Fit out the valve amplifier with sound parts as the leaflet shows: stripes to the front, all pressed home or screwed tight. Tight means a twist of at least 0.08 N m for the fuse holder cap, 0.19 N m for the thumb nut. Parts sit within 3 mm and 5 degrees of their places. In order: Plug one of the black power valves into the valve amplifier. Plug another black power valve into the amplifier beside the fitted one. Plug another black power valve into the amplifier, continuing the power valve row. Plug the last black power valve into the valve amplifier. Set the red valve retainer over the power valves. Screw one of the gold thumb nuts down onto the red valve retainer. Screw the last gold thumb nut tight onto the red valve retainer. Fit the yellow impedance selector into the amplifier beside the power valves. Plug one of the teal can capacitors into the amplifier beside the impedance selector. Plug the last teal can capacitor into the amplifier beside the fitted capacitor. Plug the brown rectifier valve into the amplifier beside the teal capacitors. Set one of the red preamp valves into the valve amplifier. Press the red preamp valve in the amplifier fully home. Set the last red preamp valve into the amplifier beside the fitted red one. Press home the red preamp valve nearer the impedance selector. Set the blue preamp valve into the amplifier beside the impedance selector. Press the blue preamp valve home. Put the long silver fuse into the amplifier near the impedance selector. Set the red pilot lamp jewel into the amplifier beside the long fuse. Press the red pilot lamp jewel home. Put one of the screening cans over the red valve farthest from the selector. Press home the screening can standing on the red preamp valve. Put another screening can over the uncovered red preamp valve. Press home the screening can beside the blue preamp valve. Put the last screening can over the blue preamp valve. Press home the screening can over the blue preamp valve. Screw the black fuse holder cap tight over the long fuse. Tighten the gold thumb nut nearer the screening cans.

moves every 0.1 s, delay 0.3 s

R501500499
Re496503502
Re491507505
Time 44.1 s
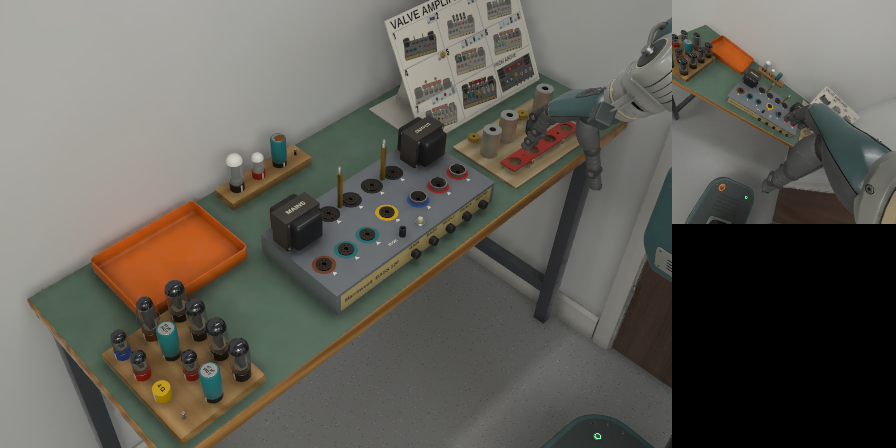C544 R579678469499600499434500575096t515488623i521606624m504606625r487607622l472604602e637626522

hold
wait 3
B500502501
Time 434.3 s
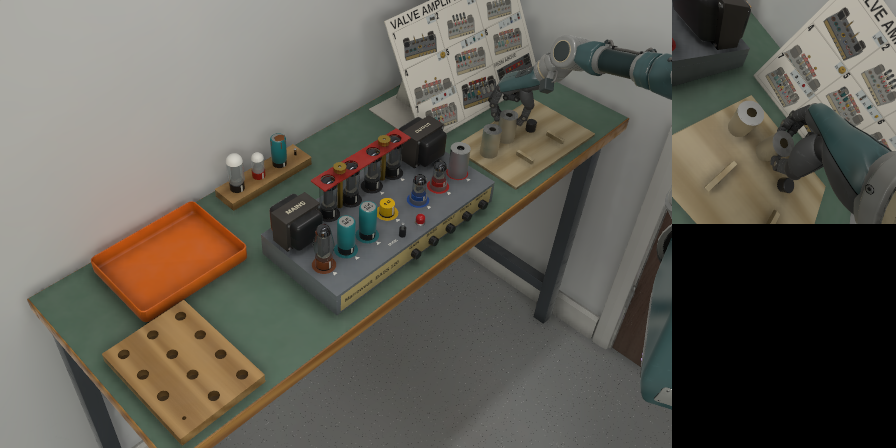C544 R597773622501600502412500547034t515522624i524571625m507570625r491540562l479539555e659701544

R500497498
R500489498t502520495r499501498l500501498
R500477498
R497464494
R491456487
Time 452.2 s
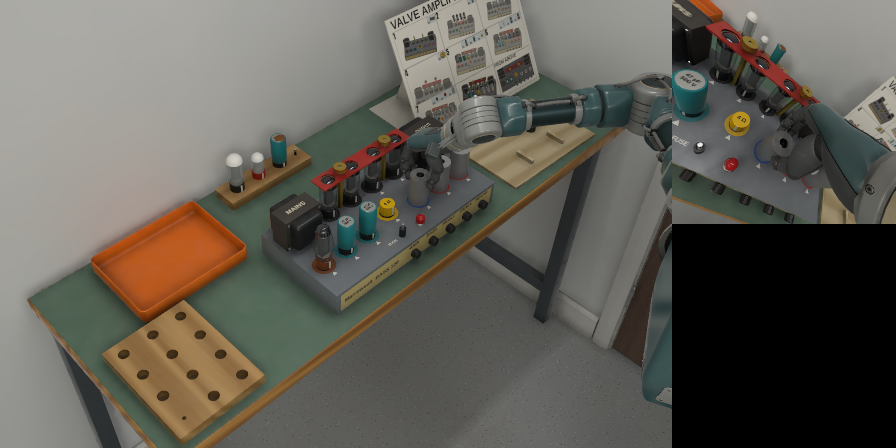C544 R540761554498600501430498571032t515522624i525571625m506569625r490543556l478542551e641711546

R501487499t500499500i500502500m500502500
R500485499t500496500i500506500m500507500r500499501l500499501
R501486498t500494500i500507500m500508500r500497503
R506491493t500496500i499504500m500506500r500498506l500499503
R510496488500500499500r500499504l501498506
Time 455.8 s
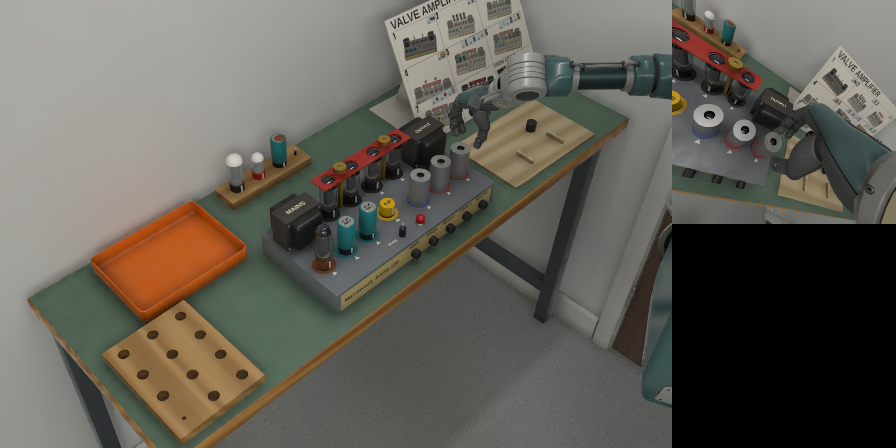C544 R567748573500600501444499583038t515521624i524574626m506574625r490540566l478539559e664696543

R533511537500508500500
R533512536500508499500
R532512536501508500500
R532514536501508500500
R532515536501508500500
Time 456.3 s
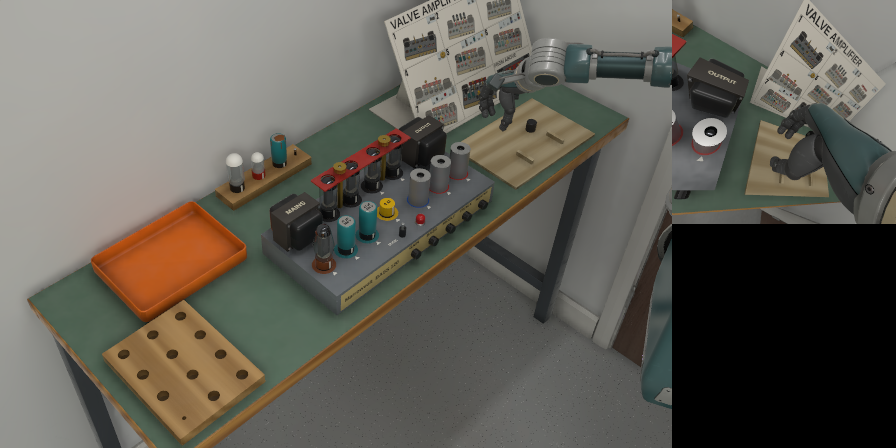C544 R584752595500600501457499590038t515520624i524574626m506574625r490540566l478539559e671691540

R531517534500508500500
R530520534500508500500
R529522533501508500500
R526526528501507500500
R522528523501505500500
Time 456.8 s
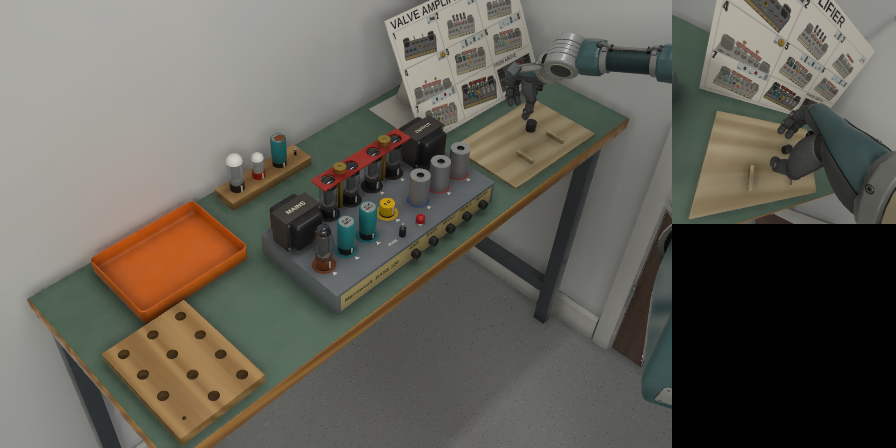C544 R601761615500600501471499596038t515520624i524574626m506574625r490540566l478539559e671691540

R513526514501503500500
R506521504
R501511499
hold
hold
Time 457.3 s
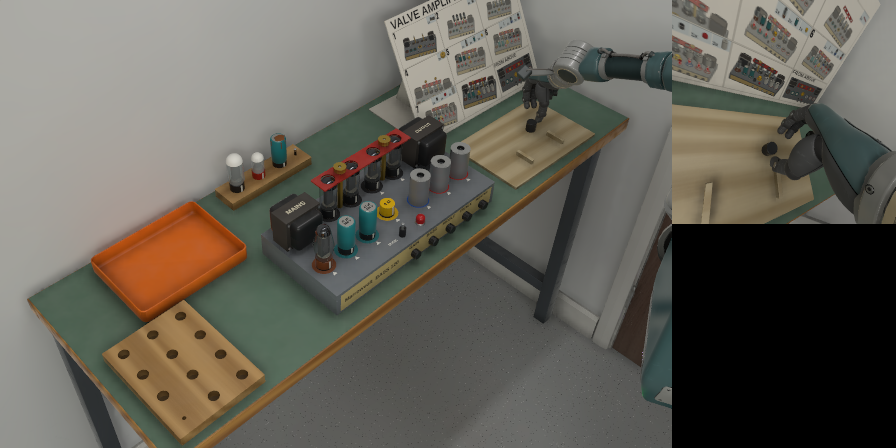C544 R613775630501600501481499598038t515520624i524574626m506574625r490540566l478539559e665697543

hold
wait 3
R500499497
hold
R501499498
hold
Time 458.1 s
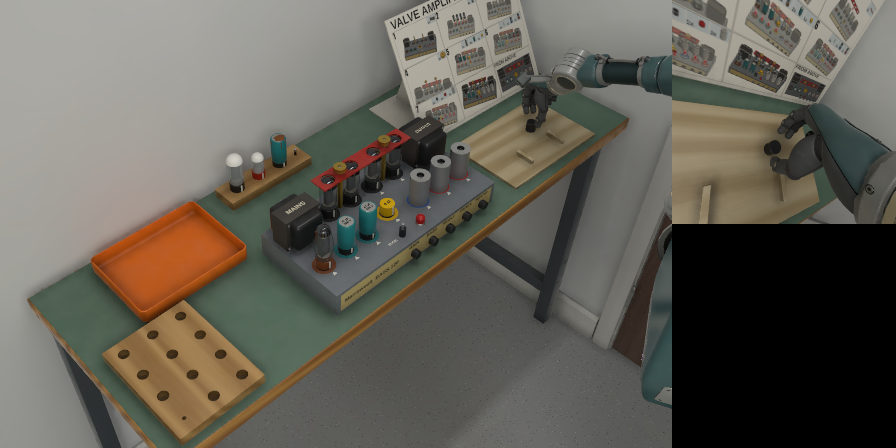C544 R613778630501600502481498598038t515520624i524574626m506574625r490540566l478539559e664698543

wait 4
R500504499t500505500i500494500m500495500
R500509499499501499500
R500512498t500505500i500494500m500495500
R500511498t500504500i500494500m500495500
R500506498t500504500i500494500m500495500
Rt500504500i500494500m500495500
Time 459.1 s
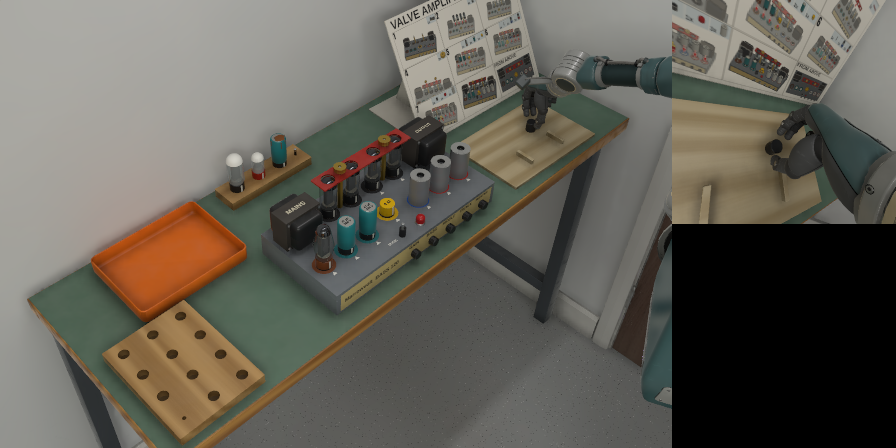C544 R613780630501600501482499598031t515524624i524569626m506570625r490540566l478539559e663699543

Rt500504500i500494500m500495500
Rt500499500i500498500m500495500
Rt500499500m500495500
Ri499500499m500495500
Rm500494500
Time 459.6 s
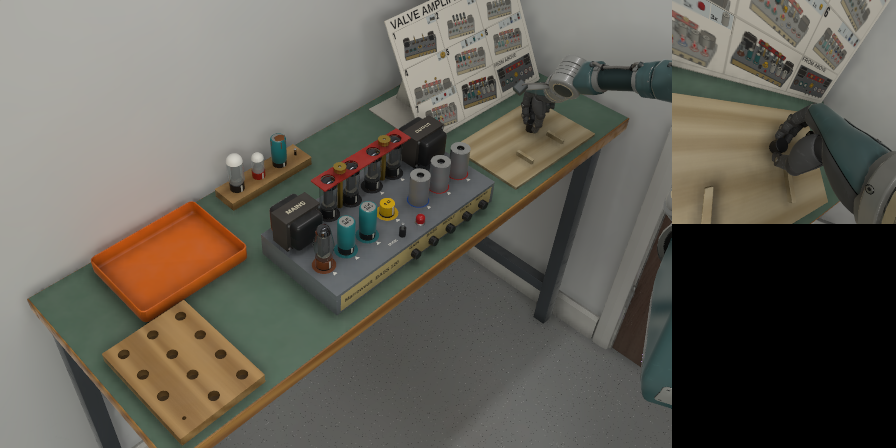C544 R613783630502600501482500598020t515528624i524562626m506564625r490540566l478539559e661700544

Rt500503499i500498499m500499499
Rt500508498i500496499m500498498r500501499
Rr500500497l500500498
hold
Rt501508499i499496499m500497499r500500497l501500497
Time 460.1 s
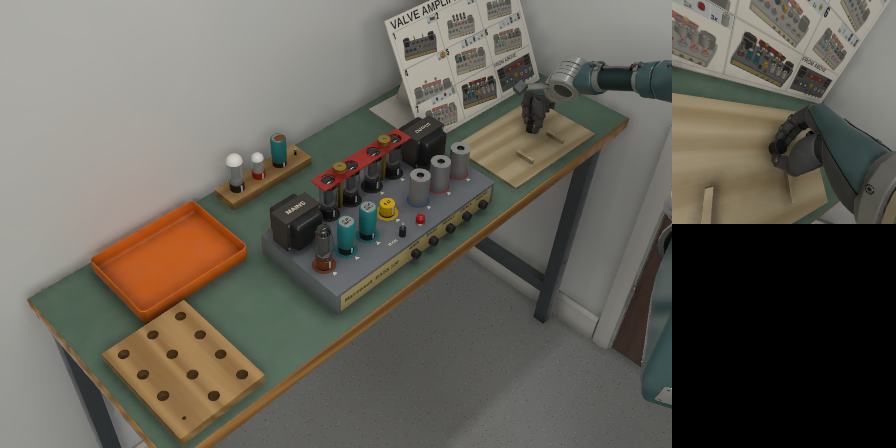C544 R613783630502600501482500598018t515526625i523561625m506557626r490540566l478539559e661700544

Rt501509498i499495499m500496498r500500497
Rr500500497l501501498
Rr500500497l500500498
R500498498r500500497l500500498
R500489497
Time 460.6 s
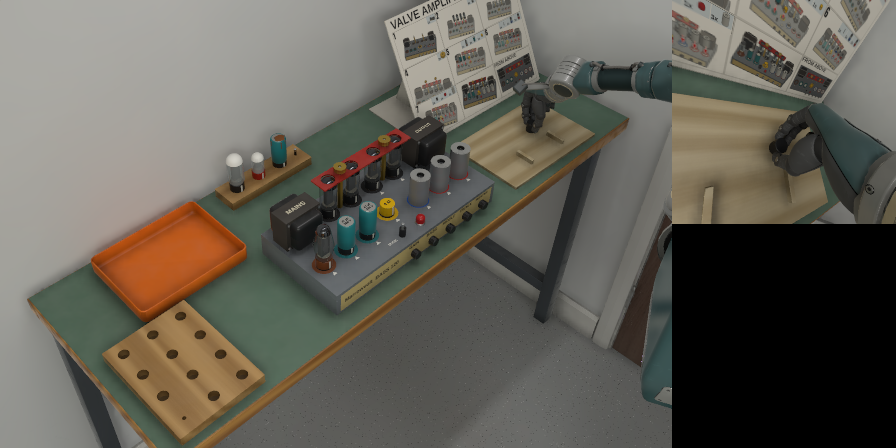C544 R613783630502600501482500598016t515528624i524560625m506558625r490540563l479540557e661700544

R498478495500499500500r500501498l500501498
R491467487500498500500
R483462478500497500500
R476463470500497500500m500497499r499501499l500501499
R472468465500496500500t502509498i499494498m500496499l500501499
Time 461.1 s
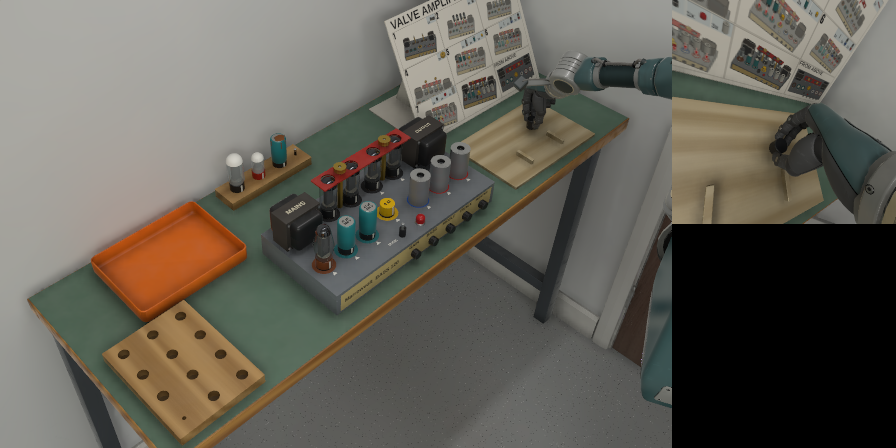C544 R612779629502600501482500598016t515529624i524560626m506558625r491540559l479540554e663698543

R469473462500495500500t502511498r499501499
R469477460500495500500t502512497i499493498m499495498r500501499l500500499e505499498
R468480459499495500500
R467482459499495501500r500501499
R466485458499494500500
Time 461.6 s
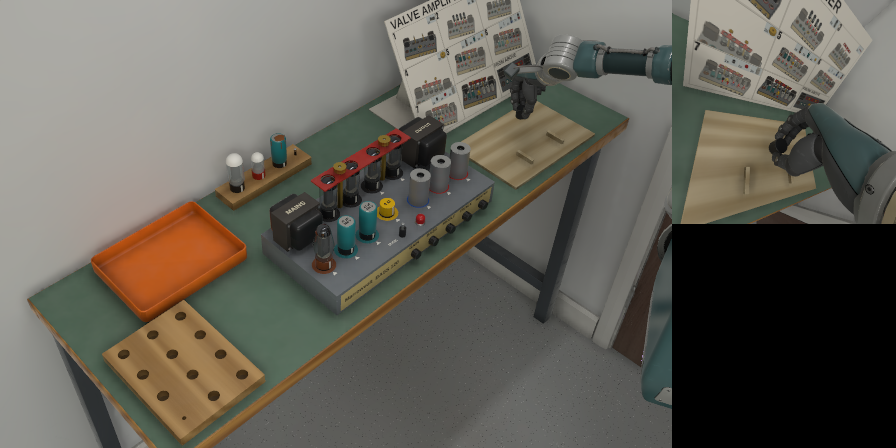C544 R601762616502600501476499597016t515529624i524560625m507558625r490541557l478542552e670691540

R466486458500494500500
R466488458500495500500
R466489457500495500500
R466491457499494500500t501509498m500496499
R466492457499494500500t501511497m500496498
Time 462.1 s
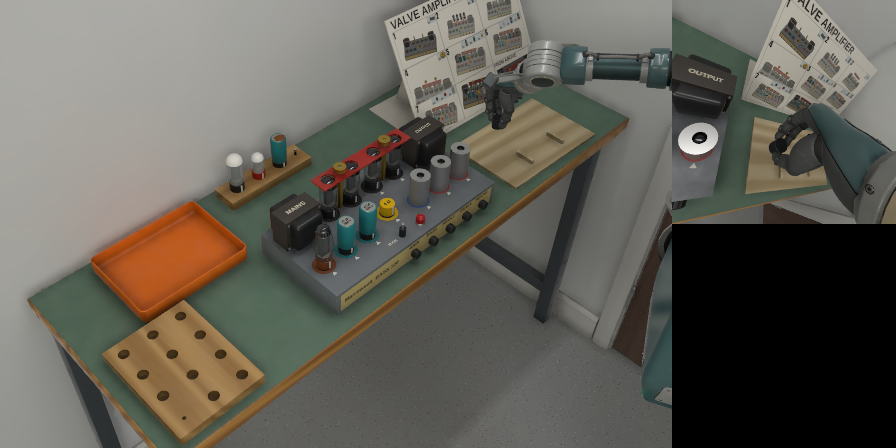C544 R582752592501600501465499594015t515529624i524560626m506558625r490543556l478542551e669693541

R466494457500495500500t501509498
R465495457500495500500t501508498i498494498m500497498
R465497457500494500500
R465498457500494500500m500498499
R466500457500495500500e463515504
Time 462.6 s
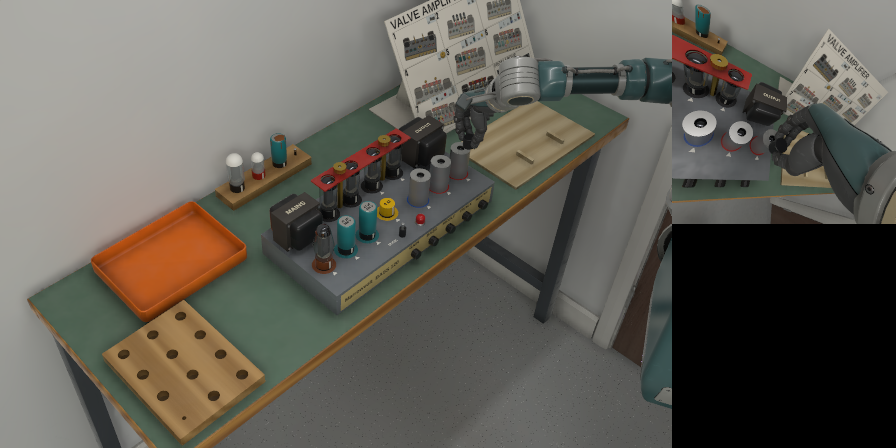C544 R565748571501600501457500590015t515529624i524560626m506558625r490543556l478542551e657700545

R466503457500495500500
R466506457500494501500
R467512458499494500500
R472518463500496500500
R477523470500497500500
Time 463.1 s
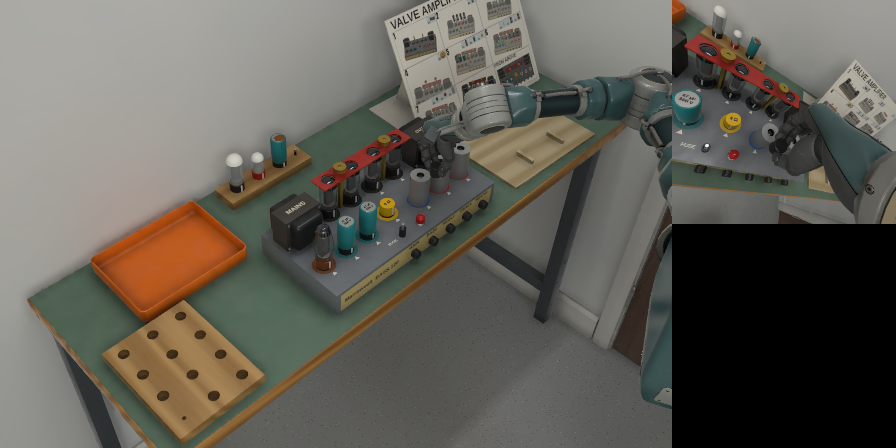C544 R547747548501600501449499586016t515528624i523560626m506558625r490543556l478542551e637709547

R487525482
R495522492500499501500
R500513497
hold
hold
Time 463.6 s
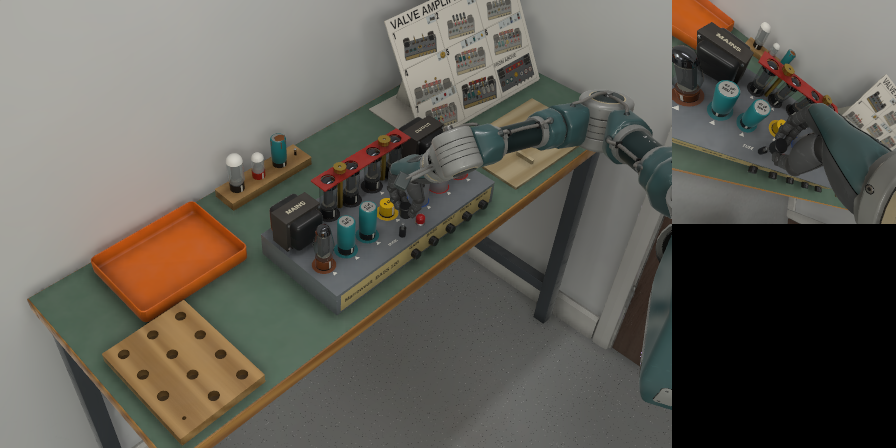C544 R531758528501600501442500581016t515528624i523560626m506558625r490543556l478542551e620719544

hold
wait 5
R501500500501499501500
R501501501502499503500t500508498m500498500
R501503500
R501504499
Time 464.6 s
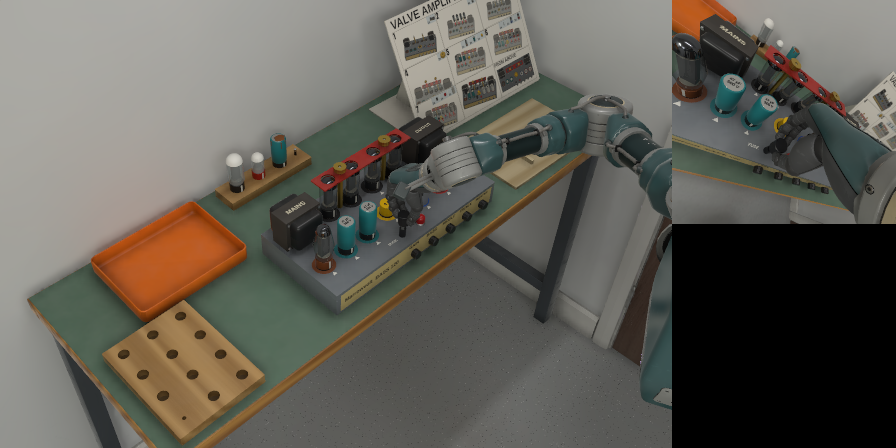C544 R531761528500600501441499581016t515528624i523560626m506558625r490543556l478542551e620720543

R500504499
R500504499
R500504499
R501504498
R501504498
